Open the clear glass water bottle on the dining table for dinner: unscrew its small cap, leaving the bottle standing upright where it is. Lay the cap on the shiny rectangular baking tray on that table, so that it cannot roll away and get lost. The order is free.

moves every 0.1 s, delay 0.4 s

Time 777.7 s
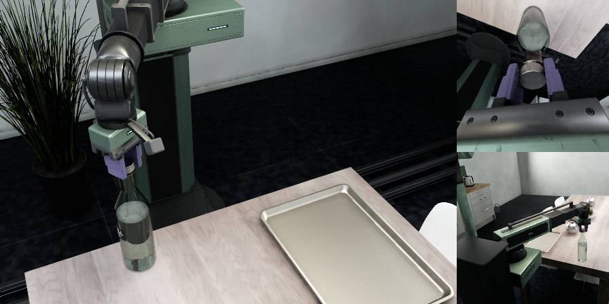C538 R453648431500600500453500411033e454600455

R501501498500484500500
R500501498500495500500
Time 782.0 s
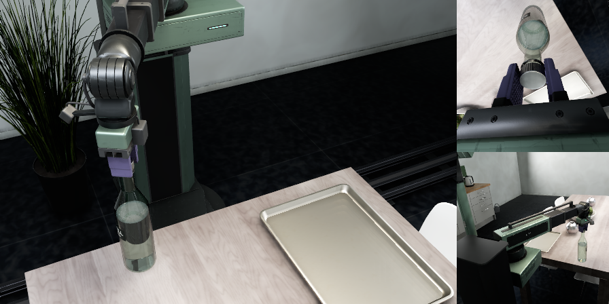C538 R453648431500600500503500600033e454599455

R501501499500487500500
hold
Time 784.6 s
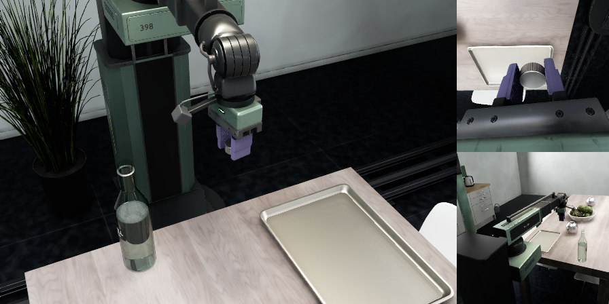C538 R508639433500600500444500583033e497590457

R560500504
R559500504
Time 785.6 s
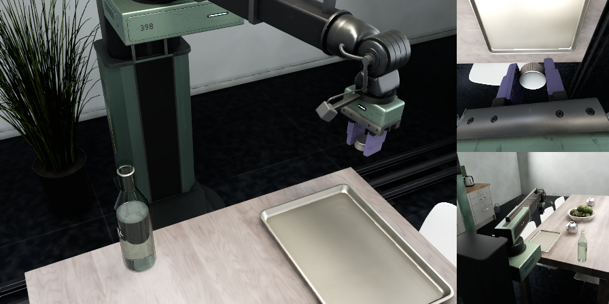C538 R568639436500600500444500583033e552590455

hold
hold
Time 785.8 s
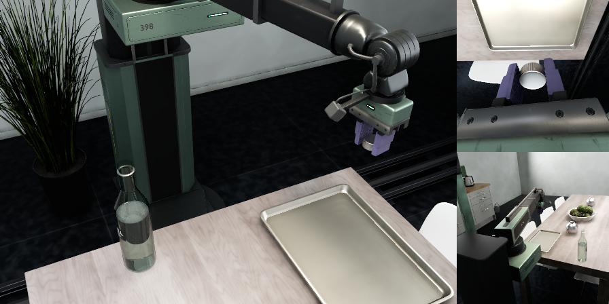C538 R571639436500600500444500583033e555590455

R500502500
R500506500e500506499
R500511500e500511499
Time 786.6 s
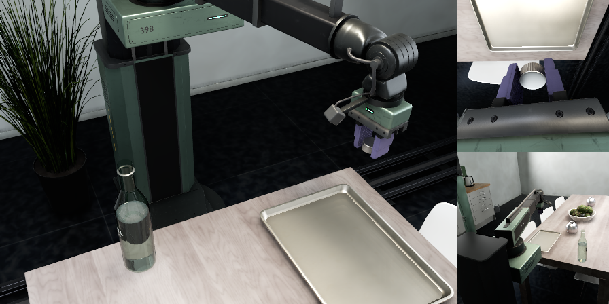C538 R571641436501600500444500583033e555593455

R500528500e501521499
R500528500e501521499
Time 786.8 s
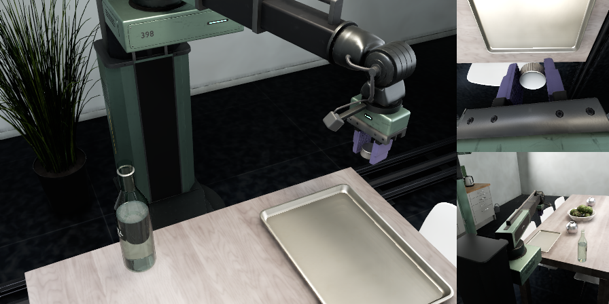C538 R571645436501600500444500583033e555596455

R500529500e500521499
R500528500e500521499
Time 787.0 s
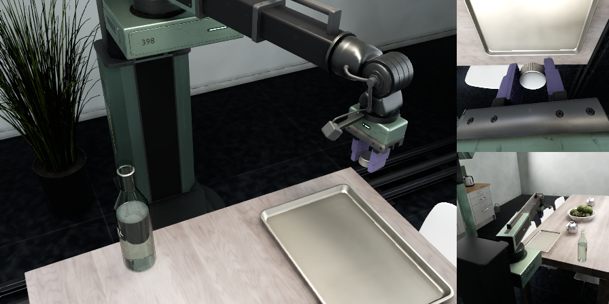C538 R571650436501600500444500583033e555601455

R500528500e500521499
R500528500e501521499
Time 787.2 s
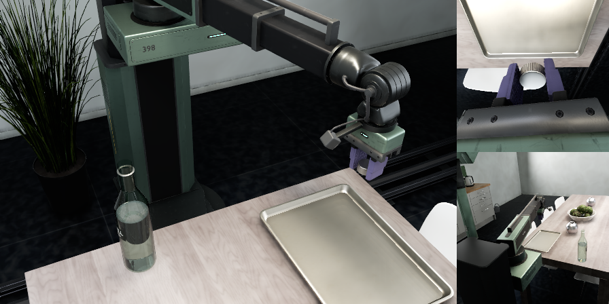C538 R571655436501600500444500583033e555606455

R500528500e501521499
R500528500e501521499
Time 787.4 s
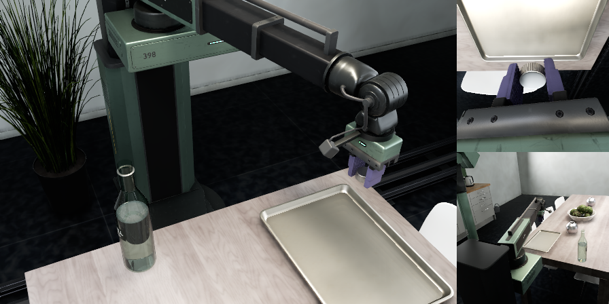C538 R571660436501600500444500583033e555611455

R500528500e501521499
R500528500e501521499
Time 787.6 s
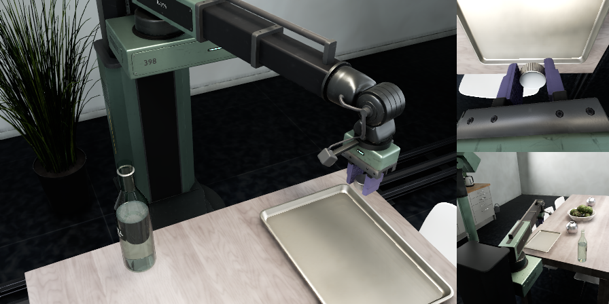C538 R571665436501600500444500583033e555616455

R500528500e501521499
R500528500e501521499
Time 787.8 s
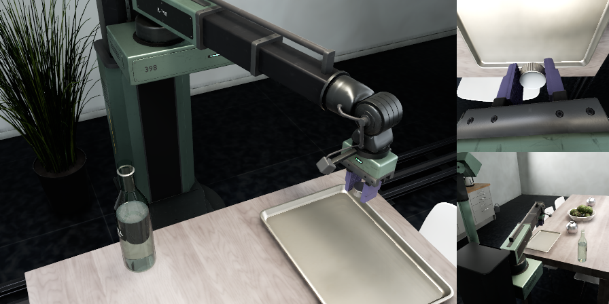C538 R571670436501600500444500583033e555621455

R500528500e501521499
R500528500e500521499
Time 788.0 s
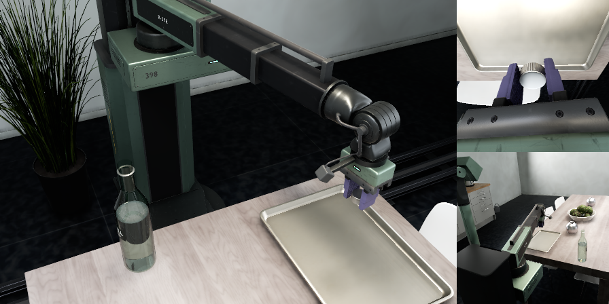C538 R571674436501600500444500583033e555626455

R500528500e500521499
R500527500e501521499
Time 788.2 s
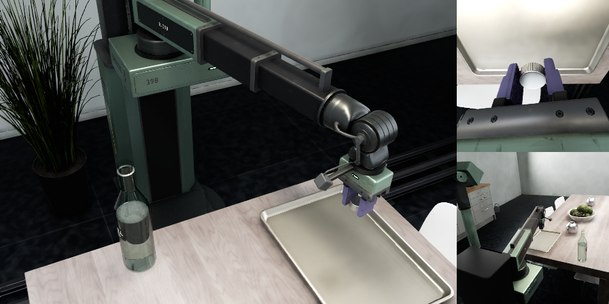C538 R571680436501600500444500583033e555631455

R500528500e501521499
R500529500e501521499
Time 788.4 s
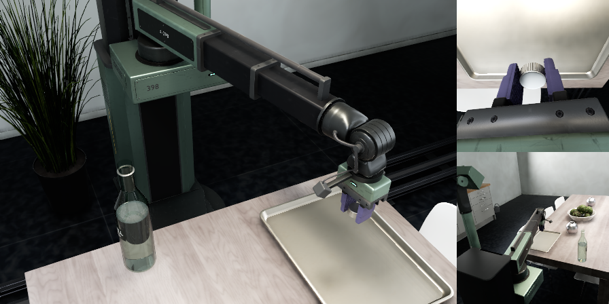C538 R571685436501600500444500583033e555636455

R500528500e501521499
R500528500e501521499
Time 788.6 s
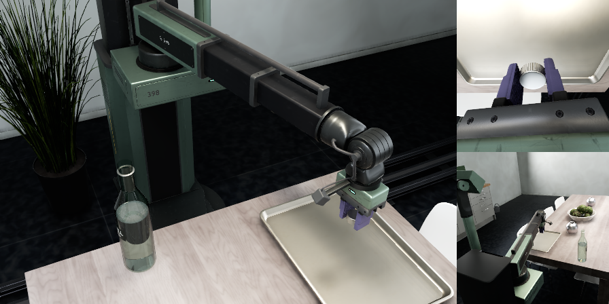C538 R571690436501600500444500583033e555641455

R500528500e501521499
R500527500e500521499
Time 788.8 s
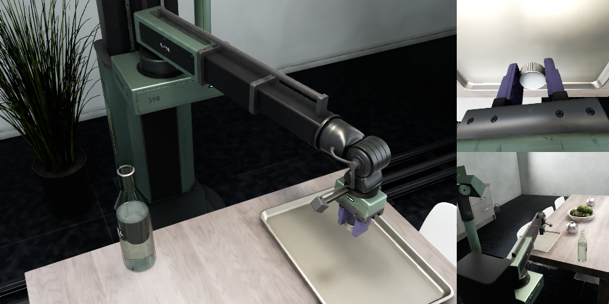C538 R571695436501600500444500583033e555646455

R500524500e500521499
R500520500e500520499
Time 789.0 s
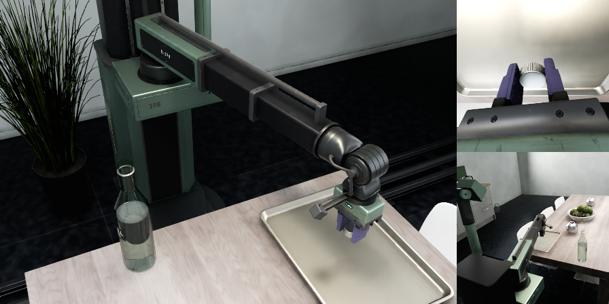C538 R571700436501600500444500583033e555651455

R500514500e501514499
R500507500e501507499
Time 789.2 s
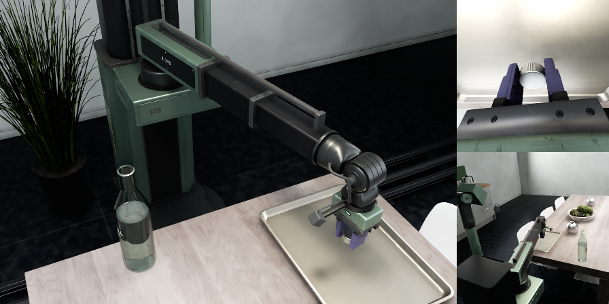C538 R571705436501600500444500583033e555656455

R500502500
hold
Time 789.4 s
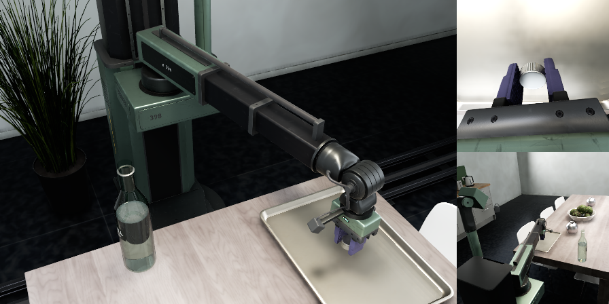C538 R571710436501600500444500583033e555661455

hold
hold
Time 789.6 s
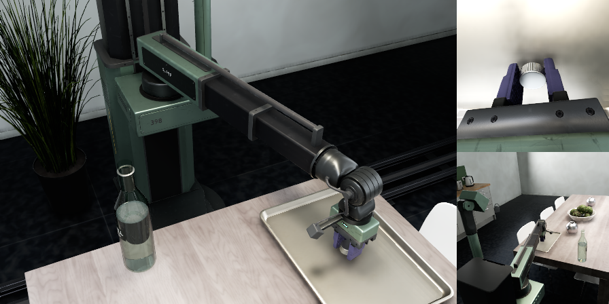C538 R571714436501600500444500583033e555665455

R500501500500500500530
hold
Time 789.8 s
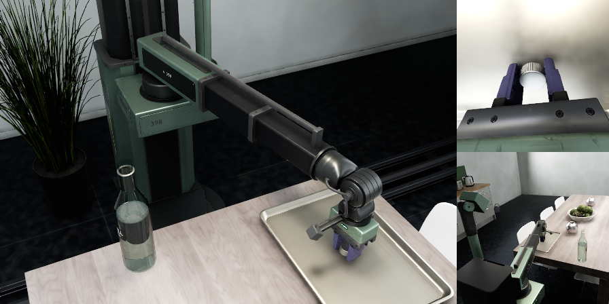C538 R571714436501600500444500583033e555665455

hold
hold
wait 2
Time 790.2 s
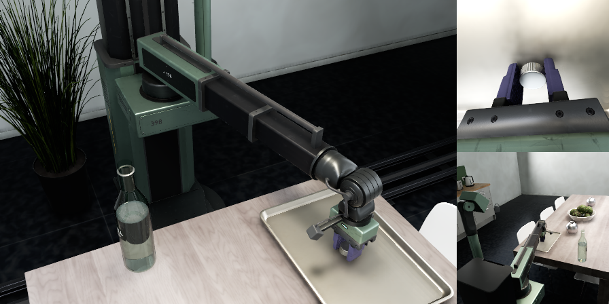C538 R571714436501600500444500583033e555665455

hold
hold
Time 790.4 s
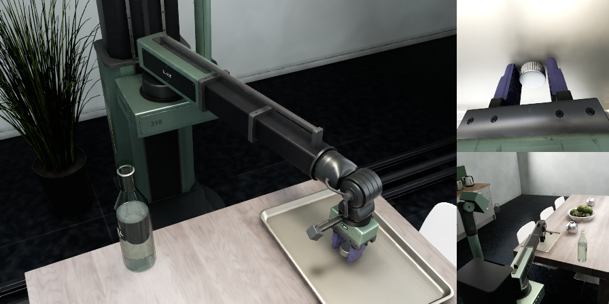C538 R571714436501600500444500583045e555666455

R500498500
R500493500e500493499
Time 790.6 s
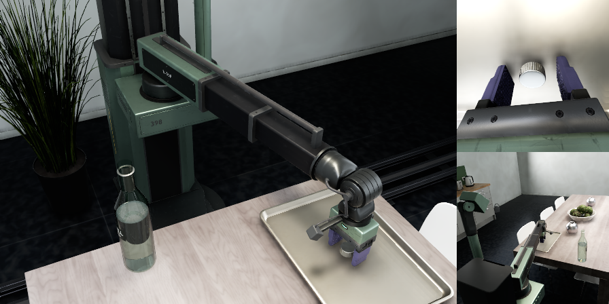C538 R571714436501600500444500583063e555666455

R500485500e500485499
R500478500e500480499
R500473500e500478499
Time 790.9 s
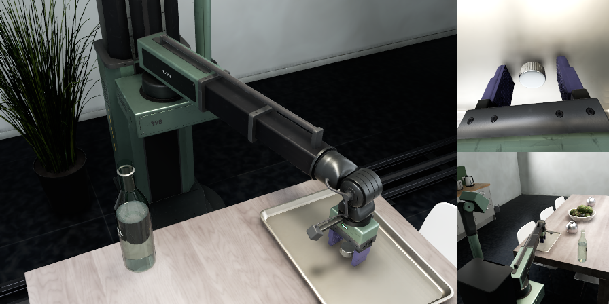C538 R571714436501600500444500583063e555666455

R500471500e500478499
R500472500e500478499
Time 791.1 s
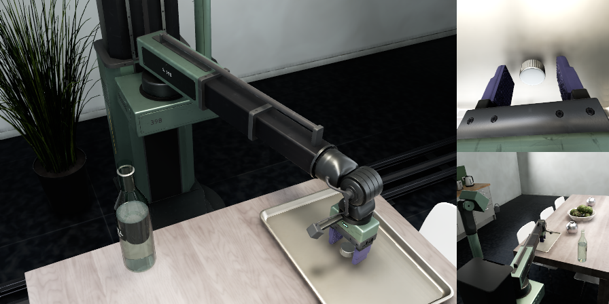C538 R571712436501600500444500583063e555664455

R500473500e500479499
R500472500e501479499
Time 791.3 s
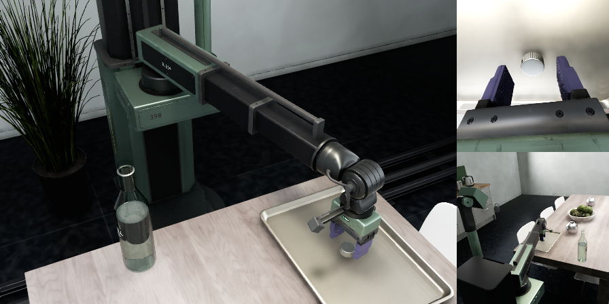C538 R571707436501600500444500583063e555660455

R500472500e501479499
R500476500e501479499
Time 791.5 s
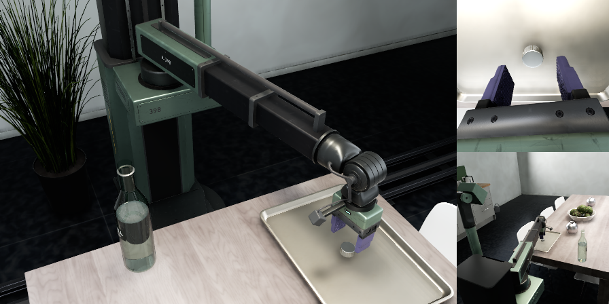C538 R571702436501600500444500583063e555655455

R500484500e501484499
hold
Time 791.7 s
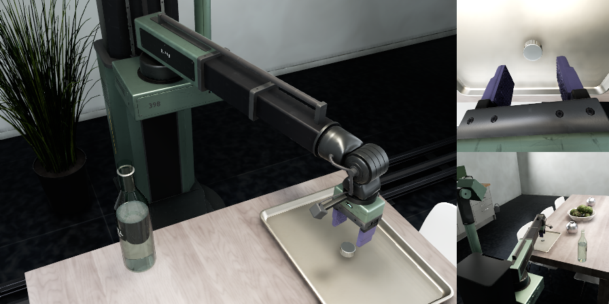C538 R571698436501600500444500583063e555650455

hold
hold
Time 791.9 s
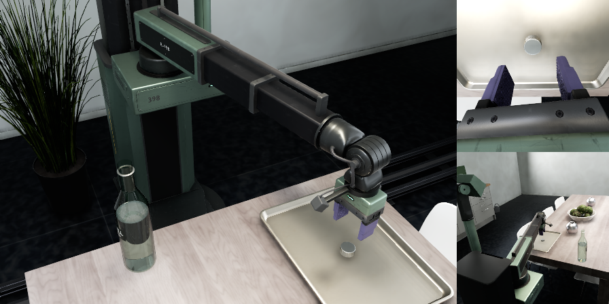C538 R571692436501600500444500583063e555645455

hold
hold
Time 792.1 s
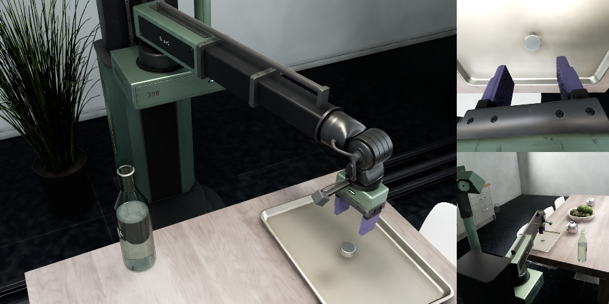C538 R571689436501600500444500583063e555641455

hold
hold
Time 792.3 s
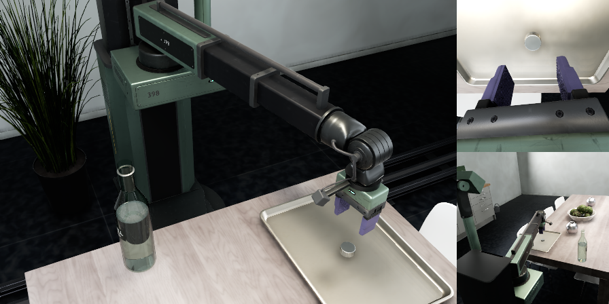C538 R571689436501600500444500583063e555641455

hold
hold
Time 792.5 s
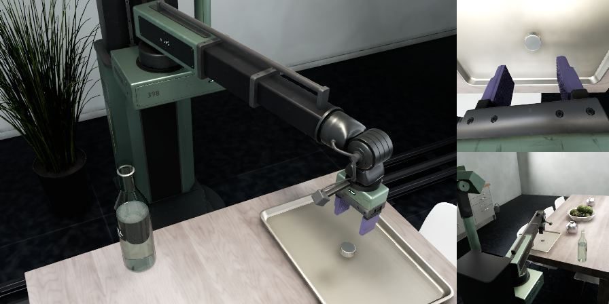C538 R571689436501600500444500583063e555641455

hold
hold
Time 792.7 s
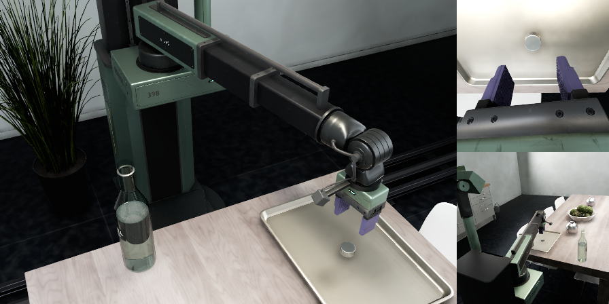C538 R571689436501600500444500583063e555641455

hold
hold
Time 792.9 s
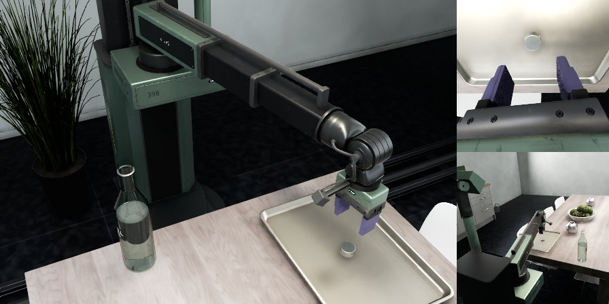C538 R571689436501600500444500583063e555641455

done
